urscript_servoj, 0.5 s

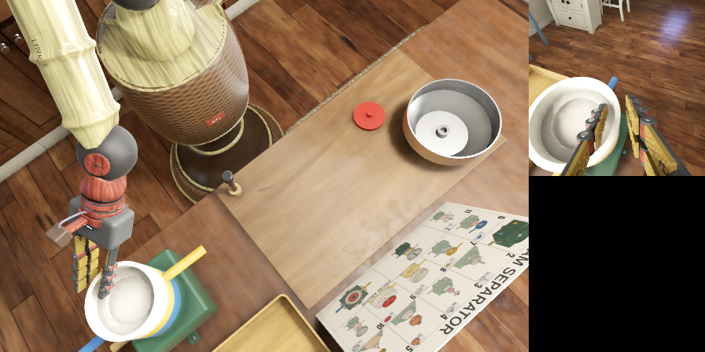R joints 25 -2 36 106 -87 27 -68, 514 -386 263, 31 -63 -71, -88 -47 4, 30. Torso joints 190. Camera 764 -96 939, -34 10 -94, 54 83 -11
servoj([0.4358, -0.0419, 0.6292, 1.8550, -1.5109, 0.4754, -1.1824])
rq_move(198)
set_torso([0.190])

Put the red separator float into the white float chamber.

servoj([0.4361, -0.0394, 0.5246, 1.8944, -1.3887, 0.4830, -1.3197])
